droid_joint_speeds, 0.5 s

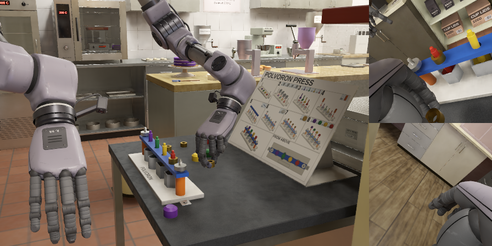R joints 40 -20 31 147 38 -152, 620 59 124, 0 0 -100, 100 0 0, 96, tips 15 -12 123, 26 105 124, 5 106 125, -16 106 122, -40 102 103. L joints -3 33 77 71 -68 -83, 364 412 69, 0 1 -100, -44 90 1, 15, tips 14 -28 125, 21 -58 126, 5 -59 125, -11 -40 60, -27 -38 55. Torso joints 725. Base. Camera 1144 37 397, -90 35 -25, 37 93 0

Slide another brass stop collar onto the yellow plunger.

[0.00, 0.00, 0.00, 0.00, 0.00, 0.00, 0.00, 0.000, 0.000, 0.000, 0.000, 0.000, 0.000, 0.000, 0.000, 0.000, 0.000, 0.000, 0.000, 0.000, 0.000, 0.000, -0.43, 0.08, 0.90, -0.06, -0.25, 0.19, 1.00, 0.002, -0.008, -0.004, 0.000, 0.006, -0.002, 0.000, 0.002, -0.002, 0.000, -0.002, -0.006, 0.000, -0.003, -0.005, 0.000, 0.000, 0.000, 0.000]
